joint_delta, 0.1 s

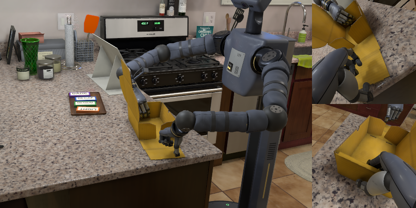R joints 71 32 -83 70 120 -76 -54, 501 -101 28, -38 0 -92, -1 100 1, 5, tips 20 37 123, 21 57 125, 4 58 124, -12 56 121, -28 58 109. L joints 51 56 -55 81 111 -74 -77, 513 284 23, 1 -11 -99, -3 99 -11, 28, tips 16 -18 106, 16 -77 107, 7 -44 74, -10 -40 66, -21 -39 59. Torso joints 757. Base. Camera 1048 1561 735, -31 -88 -35, -95 32 6

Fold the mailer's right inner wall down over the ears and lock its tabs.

R485477497444513472485495t497513496i500495499m500500500r500500500l501500500 L507488498482497493498501t500500500i500500500m500500499r500500500l500500500 T498 B500500500
